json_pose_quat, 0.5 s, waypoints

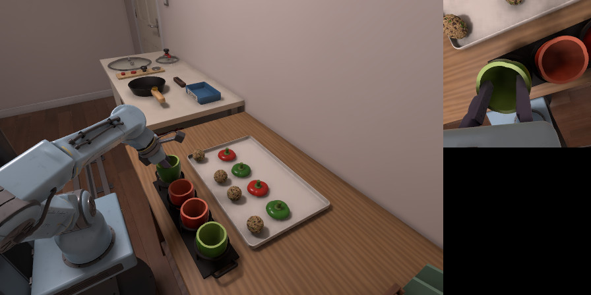R 361 -66 104, 44 -7 -89, -16 -99 0, 39. Camera 223 -631 587, 40 70 -59, 87 -50 0
{"arm": {"position": [0.361, -0.066, 0.104], "rotation": [0.020, 0.970, -0.076, 0.230], "gripper": 0.039}}

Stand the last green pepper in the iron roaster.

{"arm": {"position": [0.361, -0.066, 0.074], "rotation": [0.019, 0.970, -0.077, 0.228], "gripper": 0.040}}
